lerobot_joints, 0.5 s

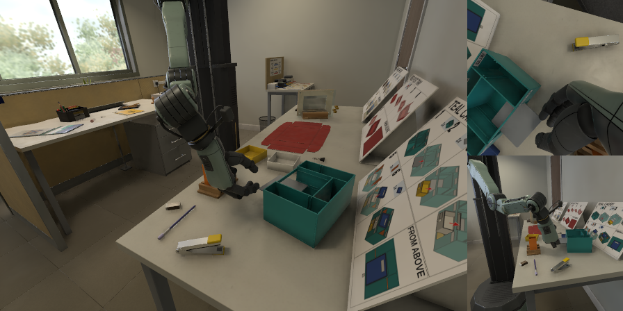R joints -43 34 60 29 -98 56, 386 511 870, -85 29 -43, 48 10 -87, 23, tips 19 45 149, 31 88 150, 8 86 150, -13 48 80. Torso joints 686. Base. Camera 820 756 1154, -75 -52 -41, -55 84 -7
{"j1.pos": -43.3, "j2.pos": 34.2, "j3.pos": 59.8, "j4.pos": 29.4, "j5.pos": -98.4, "j6.pos": 55.9, "grip.pos": 20, "thumb_x.pos": 18.9, "thumb_y.pos": 44.9, "thumb_z.pos": 148.6, "index_x.pos": 30.6, "index_y.pos": 87.9, "index_z.pos": 150.2, "middle_x.pos": 8.0, "middle_y.pos": 86.0, "middle_z.pos": 149.9, "ring_x.pos": -13.3, "ring_y.pos": 48.4, "ring_z.pos": 80.1, "t1.pos": 686.5, "forward.pos": 0.0, "left.pos": 0.0, "turn_left.pos": 0.0}

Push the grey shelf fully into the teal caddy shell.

{"j1.pos": -46.0, "j2.pos": 24.8, "j3.pos": 86.7, "j4.pos": 23.3, "j5.pos": -101.9, "j6.pos": 67.8, "grip.pos": 7, "thumb_x.pos": 19.9, "thumb_y.pos": 42.9, "thumb_z.pos": 148.6, "index_x.pos": 30.7, "index_y.pos": 70.6, "index_z.pos": 150.3, "middle_x.pos": 8.0, "middle_y.pos": 70.2, "middle_z.pos": 150.0, "ring_x.pos": -13.8, "ring_y.pos": 48.0, "ring_z.pos": 79.8, "t1.pos": 686.5, "forward.pos": 0.0, "left.pos": 0.0, "turn_left.pos": 0.0}
